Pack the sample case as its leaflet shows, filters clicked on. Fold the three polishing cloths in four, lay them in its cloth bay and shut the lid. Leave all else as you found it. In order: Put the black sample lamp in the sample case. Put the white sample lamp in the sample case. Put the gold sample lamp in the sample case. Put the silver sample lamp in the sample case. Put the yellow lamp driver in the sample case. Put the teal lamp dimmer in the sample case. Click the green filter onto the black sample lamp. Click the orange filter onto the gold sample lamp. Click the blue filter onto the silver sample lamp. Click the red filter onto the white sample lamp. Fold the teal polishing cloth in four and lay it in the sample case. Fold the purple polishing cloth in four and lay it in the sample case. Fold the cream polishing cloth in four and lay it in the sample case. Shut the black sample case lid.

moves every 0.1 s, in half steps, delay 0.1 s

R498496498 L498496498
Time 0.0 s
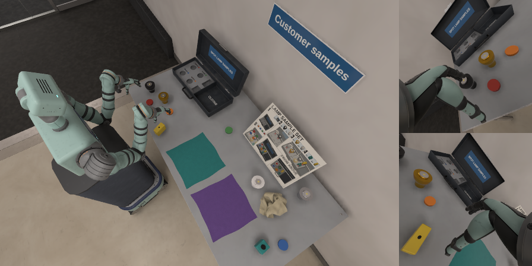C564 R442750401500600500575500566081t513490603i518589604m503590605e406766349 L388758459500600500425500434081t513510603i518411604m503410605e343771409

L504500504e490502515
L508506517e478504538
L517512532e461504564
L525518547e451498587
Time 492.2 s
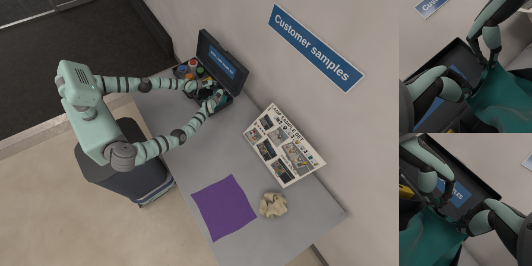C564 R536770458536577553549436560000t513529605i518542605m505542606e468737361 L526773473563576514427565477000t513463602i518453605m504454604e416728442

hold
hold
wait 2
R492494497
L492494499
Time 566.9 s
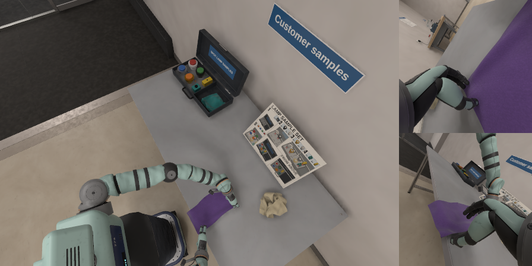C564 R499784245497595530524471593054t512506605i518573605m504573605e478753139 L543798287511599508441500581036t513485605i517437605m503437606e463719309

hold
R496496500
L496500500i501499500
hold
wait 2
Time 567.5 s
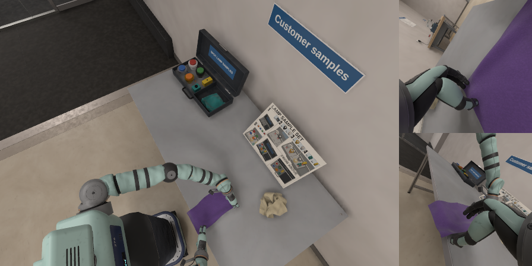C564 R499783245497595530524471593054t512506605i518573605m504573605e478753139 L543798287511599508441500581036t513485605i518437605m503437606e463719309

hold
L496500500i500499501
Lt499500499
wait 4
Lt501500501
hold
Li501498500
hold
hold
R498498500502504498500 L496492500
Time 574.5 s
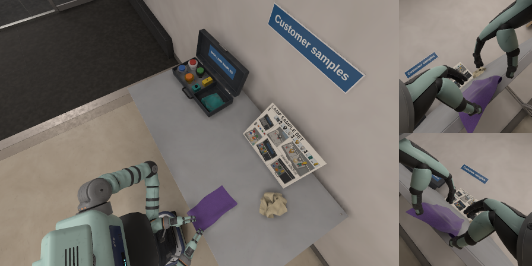C564 R494793243536569563546428552063t512502605i518577605m504577605e428773142 L484794260572569507434572479063t512499605i518423606m504423606e429757322

R501522492509500491500 L501520488503500488500e488520479
R501522490509500491500t500499500i500501500m500501500 L501520490503500488500i500499500m500499500e488520481
R503516490509500493500 L503518492503500488500e488518481
R503512494509500493500 L505516494503500490500e488516483
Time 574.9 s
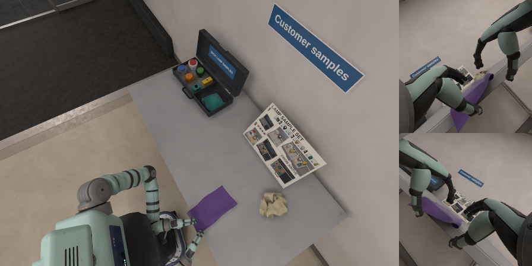C564 R495798241540562567542422547064t512501605i518578605m504578605e427773143 L485799257578562509441578481064t512499605i518422606m504422606e426761317

R508508501507500495500 L510512499503502492500e493510489
R514506505502500496500 L515510506503502494500e498504496
R517502510502500496500 L519506512500500496500t500497500i500502500m500501500
R517498512 L519502514t500500499i500501500
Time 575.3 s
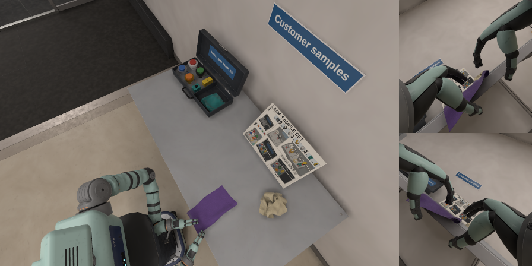C564 R498799242542558570539419544065t512501605i518578605m504578605e429774145 L488802258581558509444581483064t512499605i518422606m504422606e425762315

R517494514t501505500i500497500m500498500 L519494514500500498500t500498500
R513492513t500502500i500498500 L517488514t500493500i500505500m500504499
R507490511t500503500i500498500 L507486511t500498500i500499500m500500499
R499490508t500508500i500494500m500496500 L497484510t500494500i500503500m500502500
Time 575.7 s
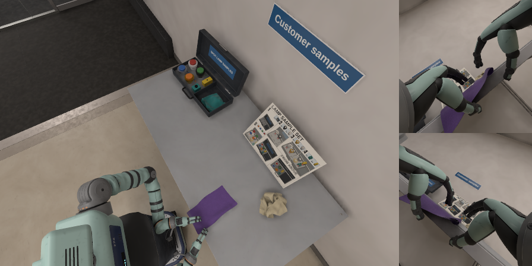C564 R501798245543558570539419544060t513503605i518576605m504576605e432775148 L492800261581557509445582483056t513494605i518426606m504425605e427760317

R491492511t500502500i500498500m500499500 L491482511t500502500i500500499
R486492515t500507500i500495500m500497500 L486480515t500501500i500501500m500503501
R486490515t500498500i500501500 L484480514t500498500m500501500
R486490515t500501500i500498500m500497500 L482480514t500498500i500503500m500502500
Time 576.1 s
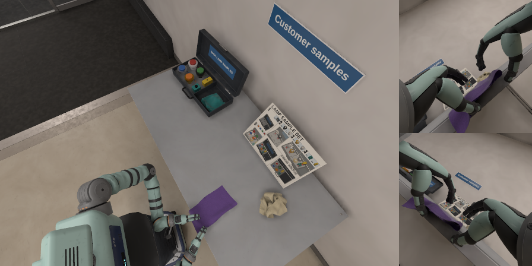C564 R499797248543558570539419544051t513509605i518571605m504573605e430776150 L489797264581557509445581483056t513494605i518425606m504427606e425759322

R489486513t500502500i500498500m500499500 L483482512i500502500m500501500e496490518
R491482511t500507500i500494500m500498500 L485484510t500494500i500506500m500503500
R491482509t500502500i500497500m500496500 L485486508t500497500i500503500m500505500
R491484507t500504500i500497500m500497500 L487488507t500499500i500501500m500501500
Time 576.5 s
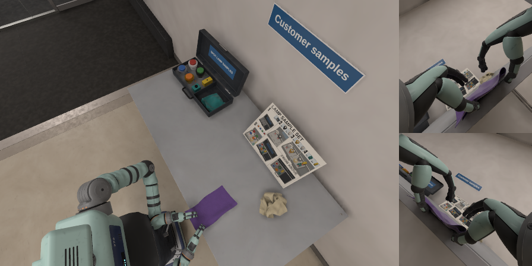C564 R497794251543558570539419544045t513512605i518568605m504571605e429776151 L486794267581557509445581483047t513490605i518430606m504429605e424757325

R495486506498500502500t500501500i500498500 L491490505500500502500t500493499i500505499m500503499
R501492506496500504500t500499500i500499500m500498500 L498492504499500506500t500496500i500505500m500505500
R509494507496500504500t500504500i500496500m500497500 L505496507497500508500i500505500
R515496508495500506500t500502500i500498500 L511496507497500508500t500499500i500502500m500501500
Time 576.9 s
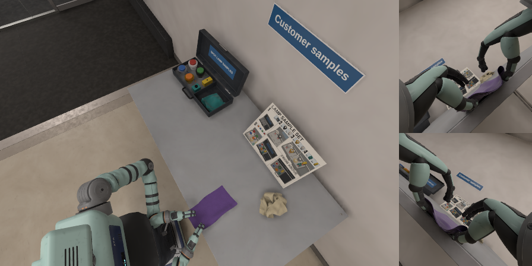C564 R498793252541560568540421546042t513513605i518566605m504568605e430776152 L486793268579560508442579482039t513486605i518435605m504434605e424756327

R514496505496500504500m500499500 L512496505t500492499i500505499m500502499
R508496505496500502500t500507499i500495499m500497499 L508496503500500504500t500498500i500502500m500501500
R502496502t500501500i500499500m500499500 Lt500493499i500505500m500504500
Rt500507498i500495499m500497499 L498498500t500503500i500498500m500501500
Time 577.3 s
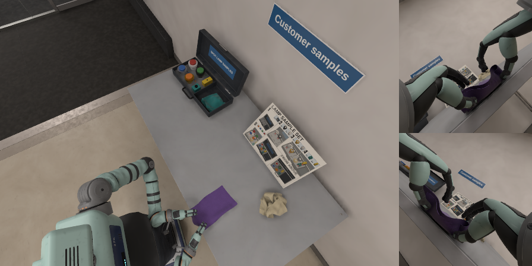C564 R500793253540563566542423548033t513518604i518562605m504565605e433776152 L488792269577563508439577481032t513482604i518438605m504436605e425754328

Rt500497500i500502500m500499500 Li500498500
hold
hold
hold
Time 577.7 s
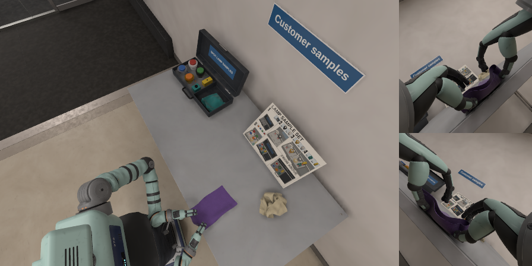C564 R500793253540563566542423548036t513515604i518563605m504564605e433776152 L488793269577563508439577481035t513484604i518437605m504436605e425754328

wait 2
R500498500498500504500 L500496500498500502500
R502498500495500506500 L500496500497500508500
R502496502491500509500 L502496500497500514500
R502496504487502513500 L504498500494500515500e511486509
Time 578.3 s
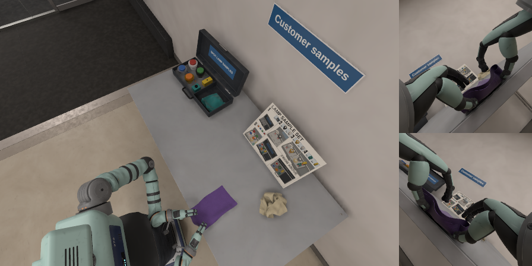C564 R500793253538566565544426550036t513515604i518563605m504564605e435776152 L488793269574566507436574480035t513484604i518437605m504436605e425753329

R502496504485502512500 L504498500494500517500
R502498504484500514500 L504498502494500521500
R502496502484500514500 L504496502494500521500
R502498502484500514500t500501500i500499500m500499500 L502498500494500519500m500499500
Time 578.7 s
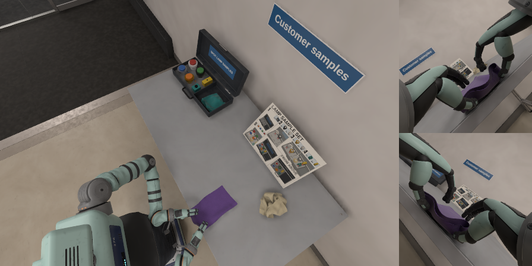C564 R501793254531577556552437557036t513515604i518563605m504564605e439776153 L489793269564577504426563477035t513484604i518437605m504436605e427750331

R502498502484500514500t500505500i500498500 L502498500494500519500t500496500i500503500m500501500e511484507
R500500500484500514500t500502500i500499500m500498500 L502498500494500521500t500499500i500502500
R500500500484500514500t500503500i500499500m500499500 L502500500494500521500t500497500
R500500502484500514500t500507499i500495500m500497500 L502502500494500519500t500492499i500504500m500503500
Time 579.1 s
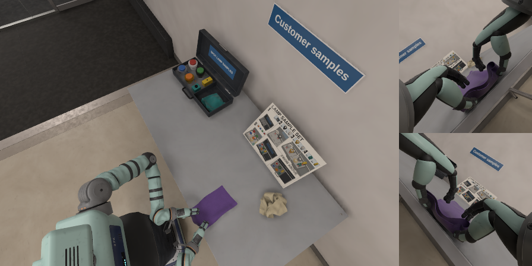C564 R501794254522586547559450564032t513518604i518562605m504563605e444776155 L489794269551586500417549474032t513483604i518439605m504437605e429747333

R502500502484500514500t500501500i500501500m499500500 L500500500494500519500t500500501i500499500m500499500
R502500500484500514500t500505499i500497500m500498500 L500500500494500519500t500496500i500503500m500501500e514480505
R498498500489500509500t500499500i500499500 L500500500497500514500t500501500i500501500m500501500
R498498500t500501500i500499500m500499500 L498498500t500499500i500501500m499500500
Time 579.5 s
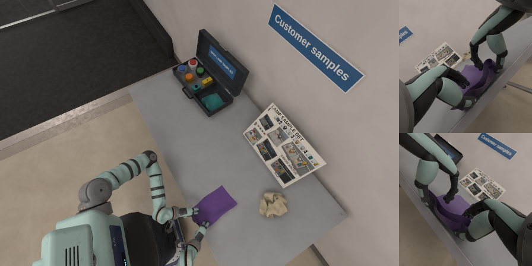C564 R501795254512592536563464569026t513522604i518560605m504561605e448775158 L489795269538592496411536472028t513479604i518440605m504438605e431744334

R496500498t500505499i500497499m500498499 L494498497t500494499i500503500m500502500
R494500495500500500500t500502500i500496500m500496500 L492498497500500500500t500497500i500504500m500504500
R495498493t500502501i500497501 L492500497t500497500
R495498493t500501501i500498501m500497501 L494500499t500498500i500504500m500506500
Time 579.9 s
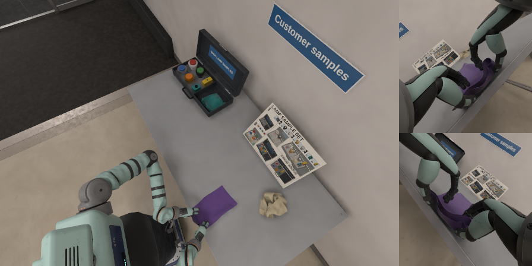C564 R501795254512593535563466569021t513524604i518557605m504558605e448775157 L488795269537593495410534472021t513476604i518444605m504441605e430744334

R494498495t500502500i500496500m500496500 L494498499i500504500
R496498496t500504500i500494500m500496500 L494498497t500497500i500504500m500504500
R496498496t500504500m500495500 L494498497i500504500m500504500
R496498496i500495500m500496500 L494498497t500497500i500504500m500504500
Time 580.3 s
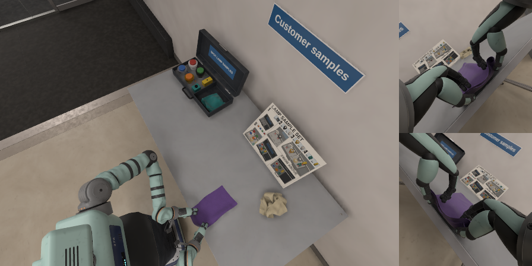C564 R500796253512593535563465569014t513527604i518552605m504554605e447775156 L487795269537593495410535472014t513473604i518448605m504446605e430745334

R496500498t500504500i500494500m500495500 Lt500497500i500504500m500504500
R496500498t500504500i500494500m500495500 L496498498t500497500i500505500m500504500
Rt500504500i500494500m500495500 L496498500t500497500i500505500m500504500
Rt500504500i500494499m500495500 Lt499497500i500505500m500504500
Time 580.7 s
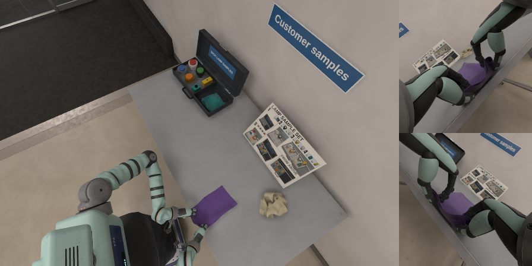C564 R499796252512593536563465569004t513531604i518546606m504548605e447775156 L487796269537593495410535472005t513470604i518453605m504451605e430745334

Rt500504500i500493498m500495500 L498498500t499497500i500505499m500504500
Rt500506500m500495500 Lt500497500i500505499m500504500
Rt500504499m500494499 Lt500496500i500505499m500505500
Rt500503499m500493499 Lt500495500m500505500
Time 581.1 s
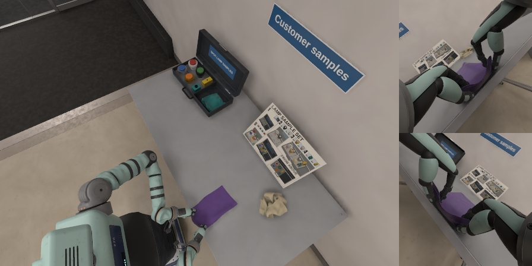C564 R500796252512593535563465569001t513530606i518543606m504544606e447775156 L487796269537593495410535472000t513469605i518457606m504455605e429745334

Rt500510497m500496498 Lm500506500
Rt501517495i499492497m500496497 Lt500496499i500503499m500503499
Rt502524491i498488495m500495496 Lt501488496i499508497m500505497
Lt501482493i498512495m500507496
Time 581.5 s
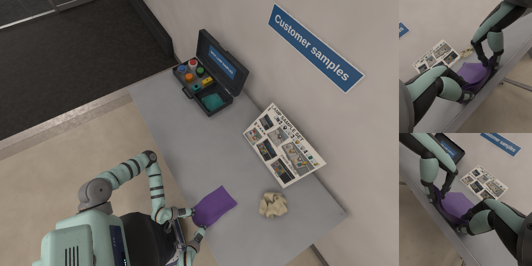C564 R500796252512593535563465569000t513531606i519543606m503543606e447775156 L487796269537593495410535472000t513469606i518457606m503457607e429745334

Lt502478492i498514494m501508496
hold
hold
hold
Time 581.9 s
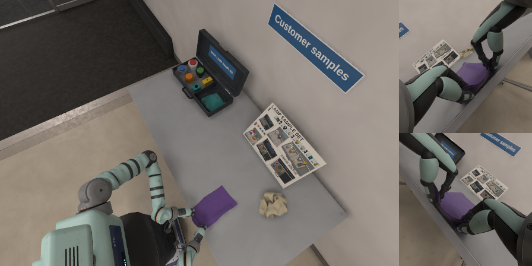C564 R499796252512593535563465569000t512531606i517543606m502543606e447775156 L487796269537593495410535472000t512469606i517458605m504457607e429745334

hold
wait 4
R500488500 L502490500502498500500
R504478504498498496500 L506478505504496498500
R509464509499496492500 L513466509508494499500
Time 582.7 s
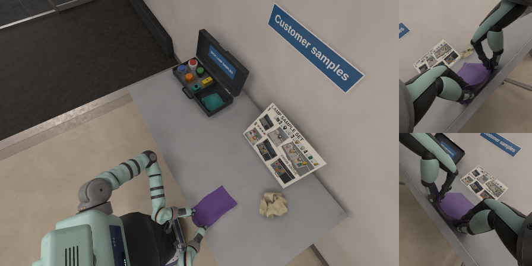C564 R500794253513593535562465570000t512531606i517543606m502543606e448775156 L488794269537593497411535472000t513469606i517458605m505457607e430745334

R511454511499496490500 L519456512510492499500e514492497
R515448512 L519450512506494497500e516486502
R517446512500500496500 L519446512502496496500e511482507
R517444514502500496500 L519444514500498496500e509476509
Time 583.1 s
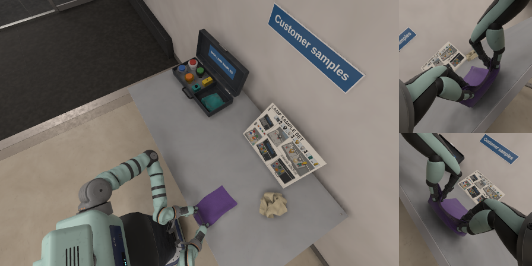C564 R504784255517592535559462571000t512531606i517543606m502543606e453774160 L492784272539592503413538469000t513469606i517458605m505457607e432742335

R517442514504500498500 L517444514500498496500e507474513
R515442514506500501500 L517444514498498496500e507472513
R517444512506500501500 L517444512498500496500e508472515
R519444512504500500500 L517444512499500494500e508470515
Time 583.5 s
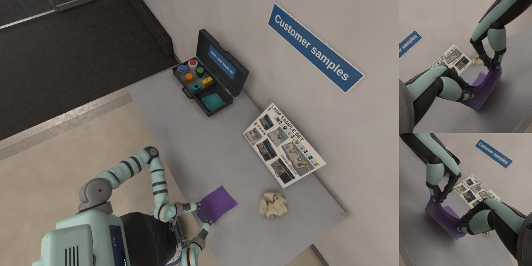C564 R508771259517591538559460570000t512531606i517543606m502543606e460773165 L496772275541591503414540468000t513469606i517458605m505457607e434736338

R517444512504500500500 L517444512
R517444512 L517442512498500496500
R517444512504500498500 L515444512
R517442512 L517444512e509464511
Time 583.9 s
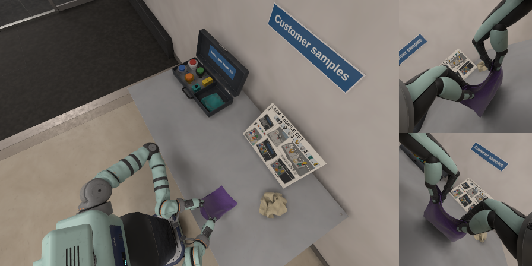C564 R512760262517590541559458569000t512531606i517543606m502543606e467770170 L500760278544590502415542468000t513469606i517458605m505457607e435730340

R517444514 L517444512e511460511
R519444514 L517442512e509460511
R519444512 L519442514e509462509
R517442512 L517442512e509462509
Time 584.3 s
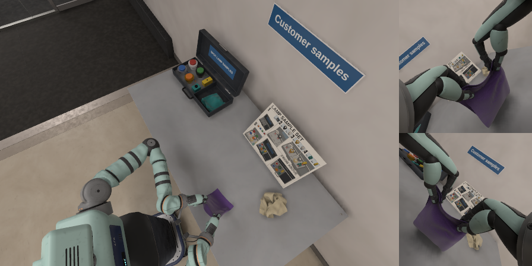C564 R516748265517590541559458568000t512531606i517543606m502543606e475764177 L505748281544590502415542468000t513469606i517458605m505457607e437721342

R515442512 L515444512e507464507
R513442509 L513442509e506464505
R511442507 L511442507e506464505
R509440507 L511440507e506464505
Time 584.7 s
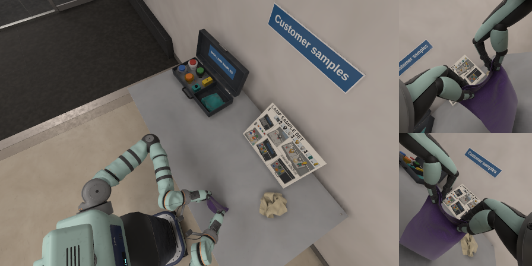C564 R520736267517590541559458568000t512531606i517543606m502543606e483758183 L508736284544590502415542468000t513469606i517458605m505457607e438713344

R509440507 L509440507e506464503
R509440507500502500500 L507440507e504462502
R508442505 L508442505
R504446502 L506446503
